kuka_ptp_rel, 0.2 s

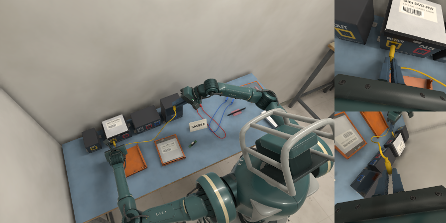R joints 82 8 -66 83 -105 61 -86, 531 149 282, 31 70 -64, 25 59 77, 11. L joints 22 69 -29 83 -113 39 6, 551 519 44, 69 1 -72, 1 -100 0, 5. Torso joints 416. Base. Camera -62 410 1196, 52 -19 -83, -39 -92 -4

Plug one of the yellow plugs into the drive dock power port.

R: PTP_REL {A1 -0.02, A2 0.00, A3 0.01, A4 -0.06, A5 0.03, A6 -0.01, A7 -0.07}
R: GRIP(0.0)
L: PTP_REL {A1 1.38, A2 -1.07, A3 -0.23, A4 -1.14, A5 -0.20, A6 0.81, A7 -0.82}
L: GRIP(0.0)
